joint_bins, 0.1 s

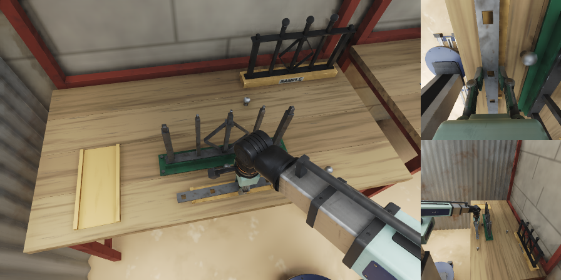R joints 64 72 61 61 0 -73 -65, 295 -497 39, 0 1 -100, 2 -100 -1, 29. Torso joints 713. Base. Camera 461 -245 761, -12 -51 -85, -98 19 3

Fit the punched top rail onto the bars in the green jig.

129 136 129 129 128 120 127 52 128 128 128 128
